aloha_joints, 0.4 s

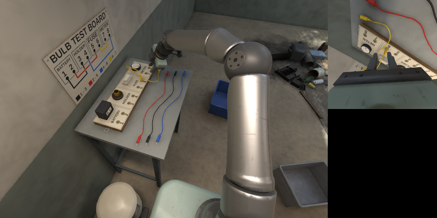R joints -10 53 39 72 -14 41 -85, 612 438 952, 12 48 -87, -80 -47 -37, 28. Torso joints 503. Camera 1 173 1504, 55 18 -81, 31 -95 0
[-0.178, 0.920, 0.675, 1.248, -0.247, 0.715, -1.486, 0.25, 0.503]

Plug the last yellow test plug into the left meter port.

[-0.256, 0.894, 0.601, 1.218, -0.398, 0.733, -1.584, 0.28, 0.503]
